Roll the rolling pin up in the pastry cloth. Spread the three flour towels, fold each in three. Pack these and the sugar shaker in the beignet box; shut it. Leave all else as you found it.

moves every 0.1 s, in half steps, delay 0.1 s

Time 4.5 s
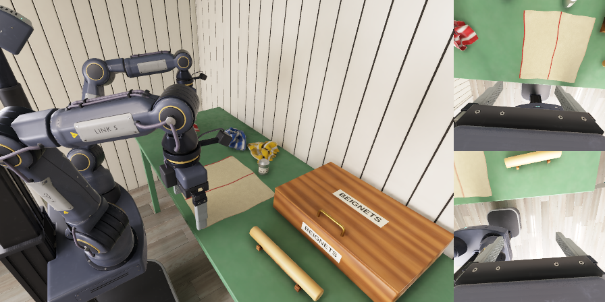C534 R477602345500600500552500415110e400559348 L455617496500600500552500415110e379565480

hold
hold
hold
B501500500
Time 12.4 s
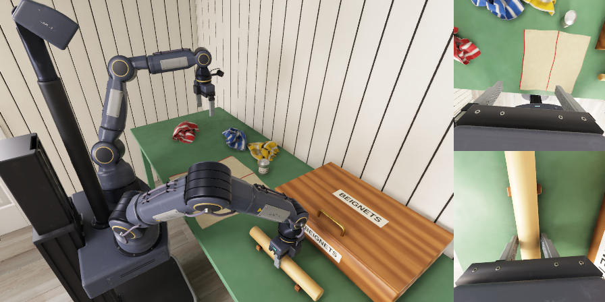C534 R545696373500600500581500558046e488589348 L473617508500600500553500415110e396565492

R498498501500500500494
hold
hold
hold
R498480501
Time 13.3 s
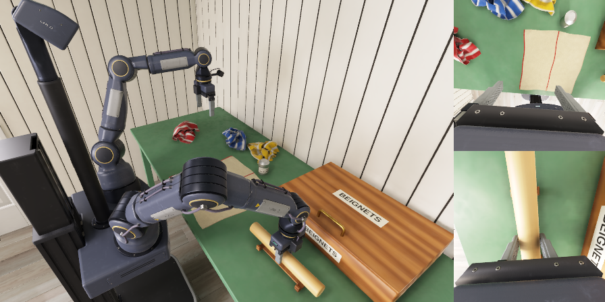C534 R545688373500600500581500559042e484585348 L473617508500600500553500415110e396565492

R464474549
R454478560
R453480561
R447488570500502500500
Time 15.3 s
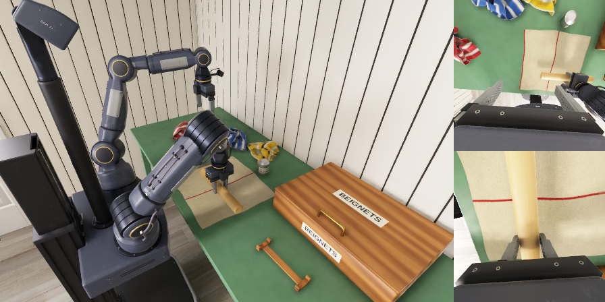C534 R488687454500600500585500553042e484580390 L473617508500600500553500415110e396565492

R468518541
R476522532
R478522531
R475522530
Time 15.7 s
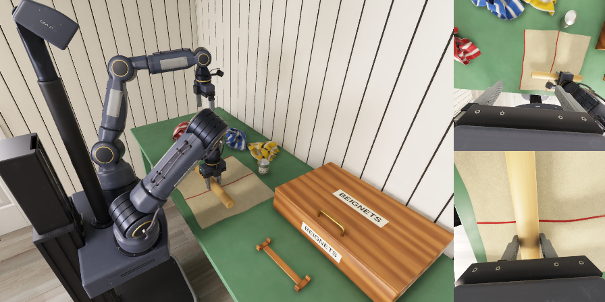C534 R481691464500600500585500553042e484583401 L473617508500600500553500415110e396565492

R475520530
R484512519
hold
hold
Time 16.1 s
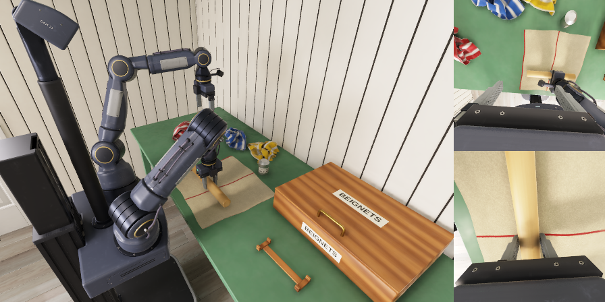C534 R478695469500600500585500553042e483586409 L473617508500600500553500415110e396565492

hold
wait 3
R500498497
hold
hold
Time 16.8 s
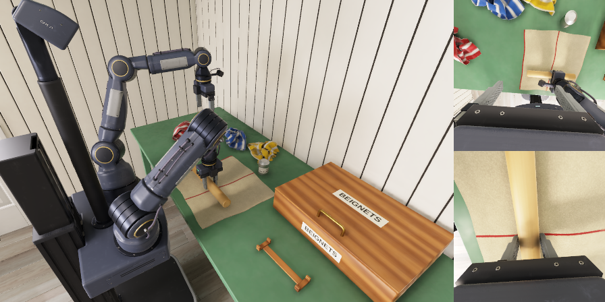C534 R478695469500600500585500553042e484586409 L473617508500600500553500415110e396565492

hold
R499500498
R499504498
R499508498
R497508500
R497506500
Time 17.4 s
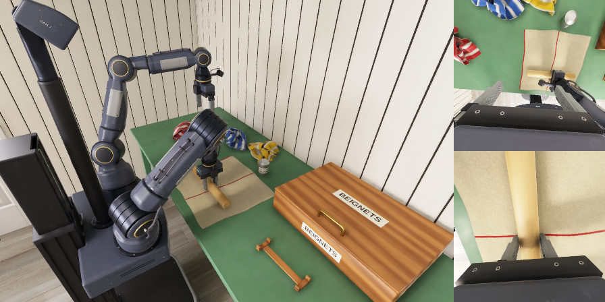C534 R478697469500600500585500553042e484587410 L473617508500600500553500415110e396565492

R499504498
R499502498
hold
hold
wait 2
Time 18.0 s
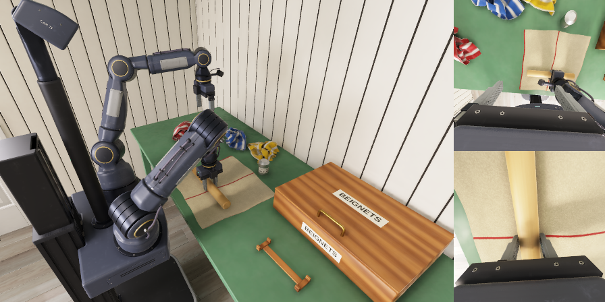C534 R478698469500600500585500553042e484587410 L473617508500600500553500415110e396565492

R499500498500500500490
hold
R499502498500500500520
R499500498
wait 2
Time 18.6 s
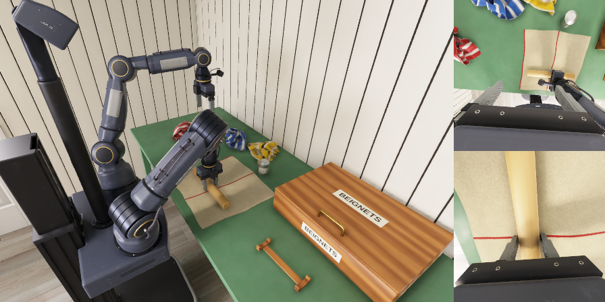C534 R478698469500600500585500553053e484588410 L473617508500600500553500415110e396565492

hold
hold
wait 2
R499484498
R499460498
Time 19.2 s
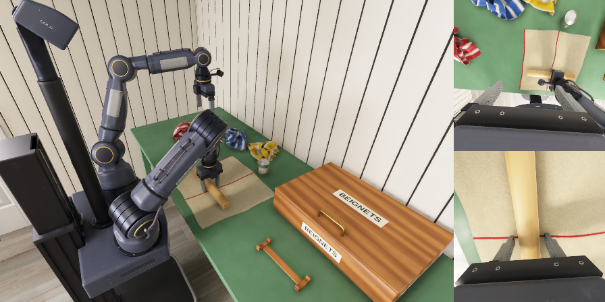C534 R478698469500600500585500553062e484588410 L473617508500600500553500415110e396565492

R499442498
R499438498
R499450498
R499476498
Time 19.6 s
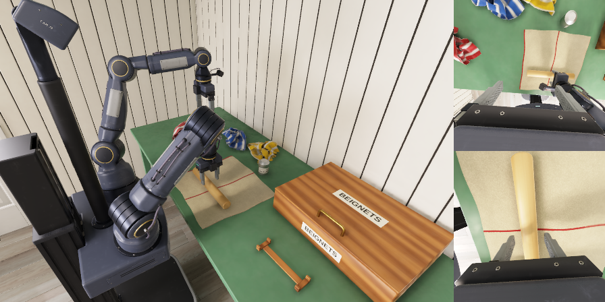C534 R478686469500600500585500553062e482583405 L473617508500600500553500415110e396565492

hold
hold
hold
R495498486500500500497 L488516487500514500494
R492498476500500500496e503496483 L478536476500530500488
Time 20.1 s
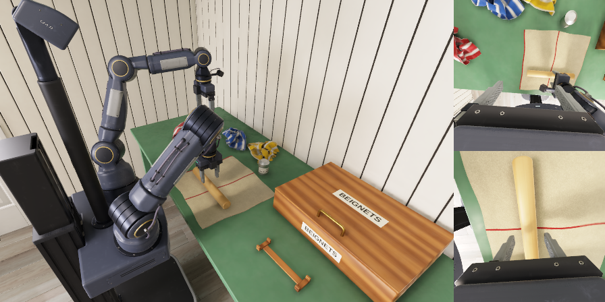C534 R478685469500600500585500553062e481582404 L473617508500600500553500415110e396565492

R492498471e503494480 L473542473500534500500
R491500470e499492481 L473544473500534500482
R492498471e497490482 L474544474500534500500
R492498471500502500496e497490482 L474544474500534500493
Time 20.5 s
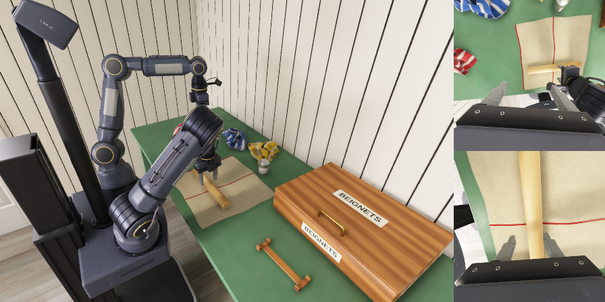C534 R476684463500600500585500553058e481580400 L468626503500600500532500405092e390564492

R492498471e496490484 L475542472500534500500
R491498470e494492482 L473544470500536500494
R492498471 L474542474500534500500
R492498471499500498495 L474542474500534500494
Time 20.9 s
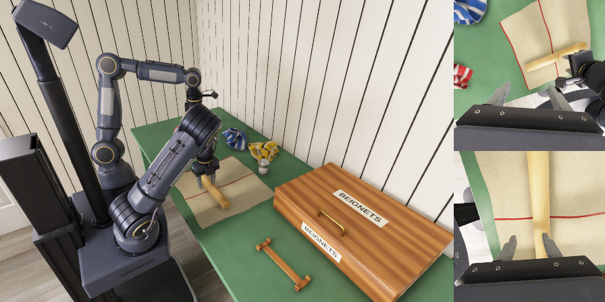C534 R474684457500600500585500553054e480577395 L463636498500600500506500400079e386563492

R490498473 L474542474499534498500
R490498473 L473544473499534498494
R492498471 L475544472500534500500
R491498470500500500496 L476542473500534500494
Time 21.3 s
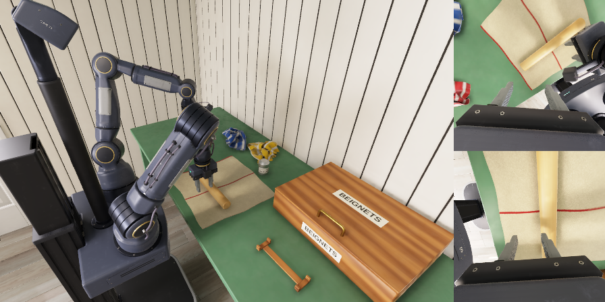C534 R472684451501600500585500553049e478575390 L456647491500600500477500403067e382563492

R491498470 L474542474500534500500
R492498471 L474544474500534500493
R492498471 L473544473500534500500
R490498473500500500496 L474542474500534500494
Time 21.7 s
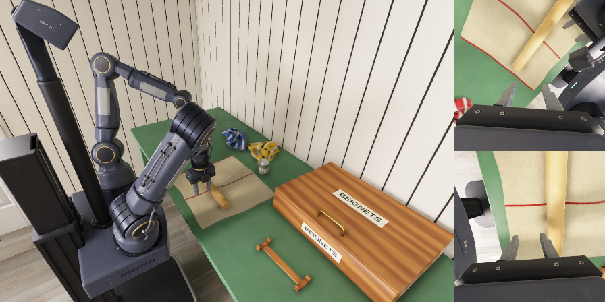C534 R471684445501600500585499553045e476573387 L452655487500600500455500411054e382563492

R490498473 L476542473500534500500
R490498473 L475544472500534500494
R492498471 L476544473500534500500
R492498471500500500495 L474544474500534500494
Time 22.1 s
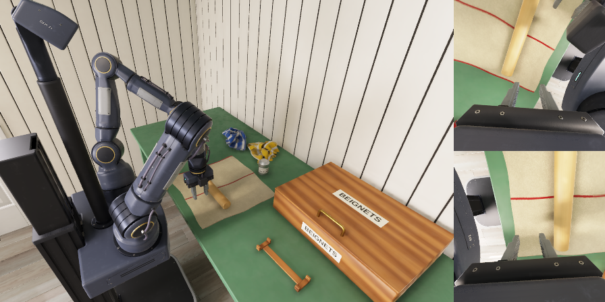C534 R469684439501600500585499553041e474571383 L447665481500600500434500425042e383563493

R490498473 L474544474500534500500
R490500473 L475544476500532500500
R494510482 L484544485500520500500
R497520492 L493546493
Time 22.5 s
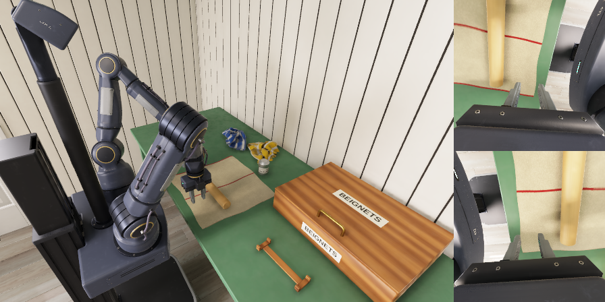C534 R467684433501600500585499553036e472569379 L441676475500600500416500446036e388564494

R498526501 L499548498
R498526501 L500550500
R499526498 L500548500
R498524497 L497544500
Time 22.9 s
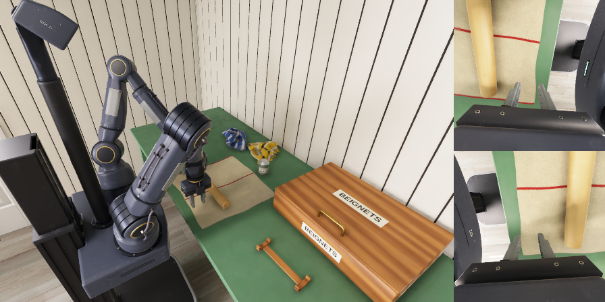C534 R467689433500600500585500553036e475571383 L441687475500600500415500447036e399567495

R497514500 L496528498
hold
hold
hold
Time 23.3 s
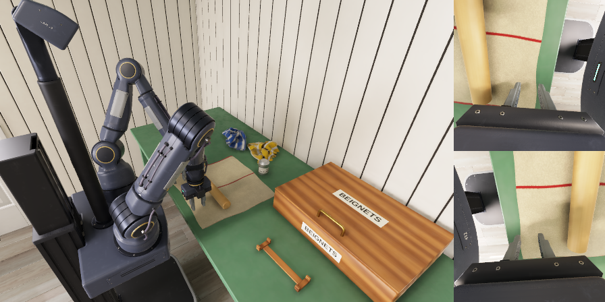C534 R467692433500600500585500553036e476572385 L441692475500600500415500447036e402569495

L500498500
hold
hold
L500498500
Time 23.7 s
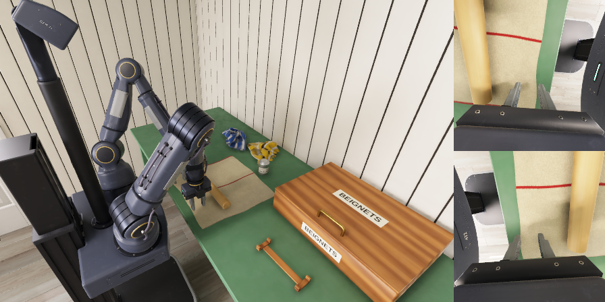C534 R467692433500600500585500553036e476572385 L441692475500600500415500447036e402569495

hold
hold
L497498500
hold
R500506500 L500506500
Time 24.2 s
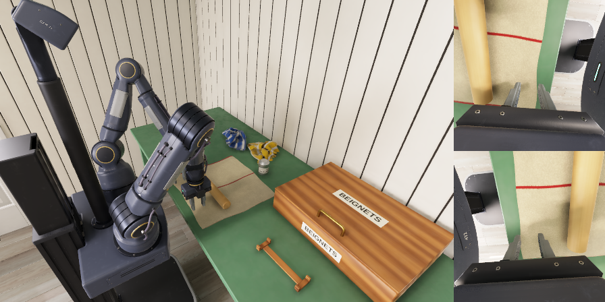C534 R467692433500600500585500553036e476572385 L441692475500600500415500447036e402568495

R503520500 L504518502
R503528500 L507528503
R503530500 L505530504
R501524502 L504524502
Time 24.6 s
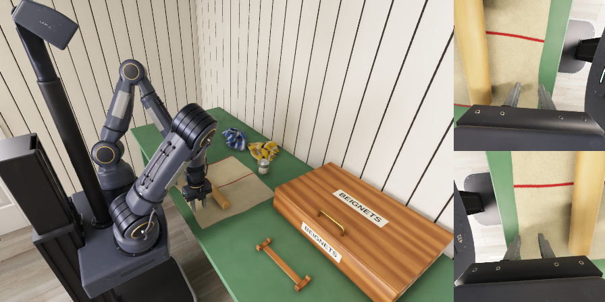C534 R468696433500600500585500553036e478574388 L442696476500600500415500447036e406570495

R500514500 L501514502
R497506500 L500506500
R497504500 L499504498
R499506498 L499506498
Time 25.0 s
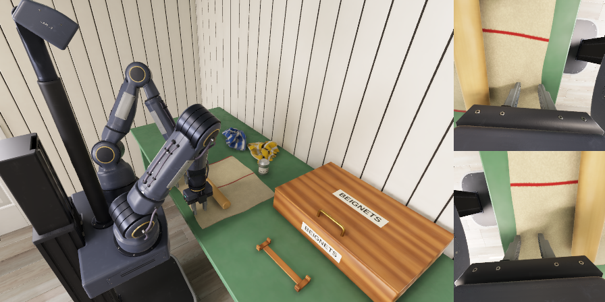C534 R468700433500600500585500553036e479576392 L443700476500600500415500447036e410572495

R499506498 L497506500
R499504498 L497504500
hold
hold
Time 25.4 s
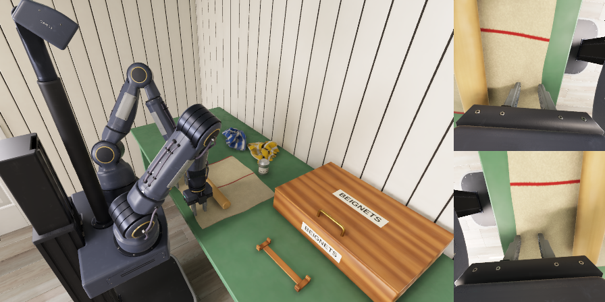C534 R468701433500600500585500553036e480576392 L443701476500600500415500447036e411573495

R500502500500500500494 L501500502500500500494
R504502502 L504500502
R505502504500500500492 L504500502500500500492
R505502504 L505500504
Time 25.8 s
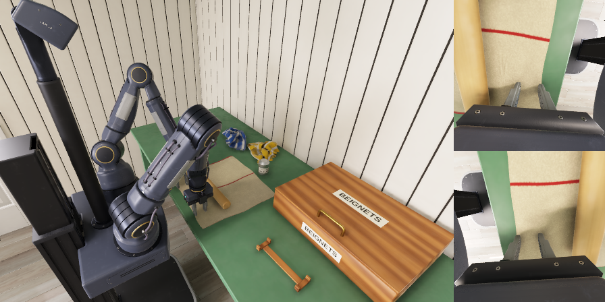C534 R469701434500600500585500553035e480577392 L443701476500600500415500447036e411573495

R505502504502500499492 L505500504500500497492
R505502504 L504500502
R507502503500500500492 L504500502500500500492
R507502503 L505500504
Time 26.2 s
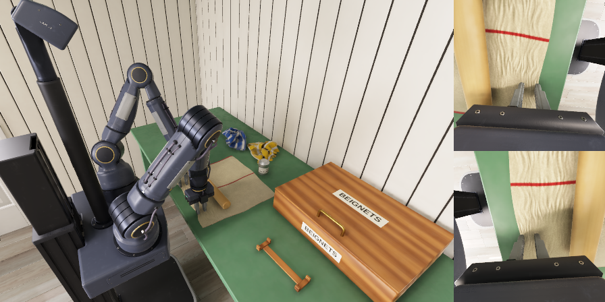C534 R470701434500600500585500553015e480577392 L444701477501600500415500447016e411573496

R507502503500500500495 L504502505500500500494
L504502505
R506502501500500497497 L502502503500500500495
R507502503 L502502503
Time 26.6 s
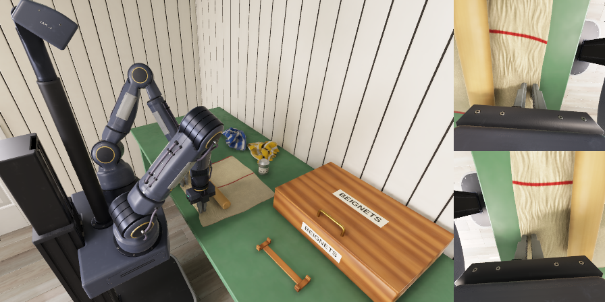C534 R471701435500600500585500553000e481577392 L446701478500600500415500447010e412574497

L502502503
hold
R502502499500500500500 L498502501502500499496
hold
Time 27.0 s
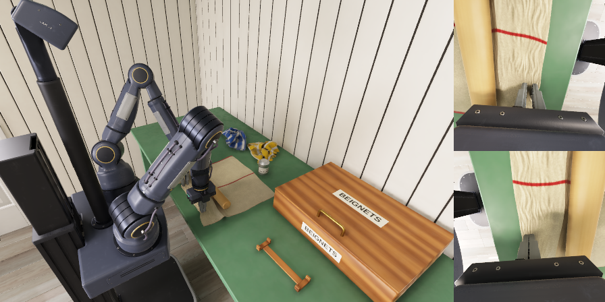C534 R471701435500600500585500553000e481578392 L446701478500600500415500447009e412574497

hold
hold
R502492499
R502484499500500500512
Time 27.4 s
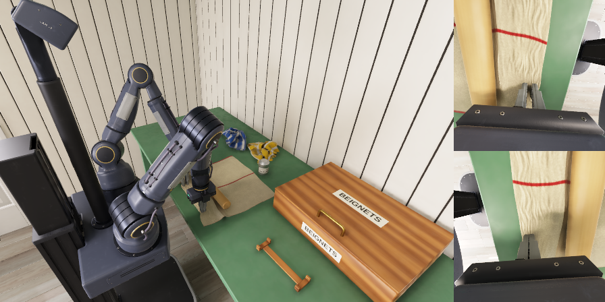C534 R471701435500600500585500553000e481578392 L446701478501600500415501447009e412574496

R500484500 L497502500501500502497
R501490502500500500525 L497502500500500500497
hold
R502498503500500500538 L497502500500500500497
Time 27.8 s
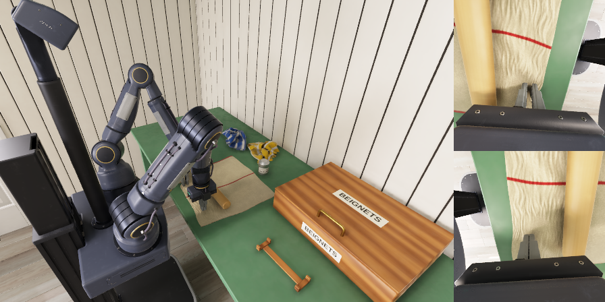C534 R472698436500600500585500553014e481577390 L446701478501600500415501447009e412574496

R501498502 L497502500500500500497
R503496500 L497502500500500500497
hold
R500500500 L497502500500500500497
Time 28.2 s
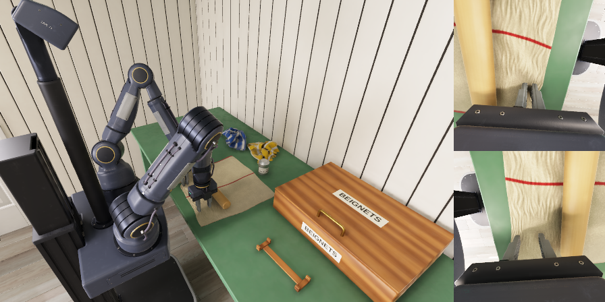C534 R473698436500600500585500553038e481577389 L446701478501600500415501447009e412574496

R498508501
R497514500
R499514498
R499510498
